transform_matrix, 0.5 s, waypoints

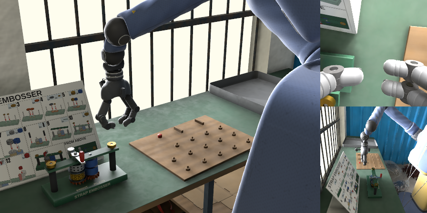R 767 36 956, -4 0 -100, -2 -100 0, 25, tips 0 -25 158, 15 22 160, -15 22 160. Camera -291 751 1581, 70 -60 -40, -65 -76 0
matrix: 0.999 -0.016 -0.039 0.767 -0.016 -1.000 -0.003 0.036 -0.039 0.004 -0.999 0.956; gripper: 0.025; thumb: 0.000 -0.025 0.158; index: 0.015 0.022 0.160; middle: -0.015 0.022 0.160

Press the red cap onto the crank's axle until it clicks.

matrix: 0.999 -0.030 -0.028 0.774 -0.030 -1.000 -0.001 -0.015 -0.028 0.002 -1.000 0.942; gripper: 0.024; thumb: 0.000 -0.024 0.159; middle: -0.015 0.023 0.160
